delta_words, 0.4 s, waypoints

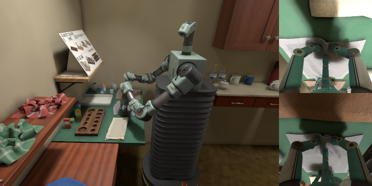R -85 695 1277, 0 99 -12, 87 -6 -48, 33, tips 0 -23 145, 20 12 145, -23 13 146. L -87 695 1100, -1 99 12, -86 6 -51, 32, tips 0 23 145, 20 -12 145, -22 -12 146. Base. Camera 1511, 2 43 90, 100 -4 0

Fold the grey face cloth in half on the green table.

R left 1 down 3 away 2 tipaway 0 close 28t500510496i487492494m516491493 L left 1 down 4 near 3 tipaway 0 close 24t500491497i487507495m514509494 B500500500
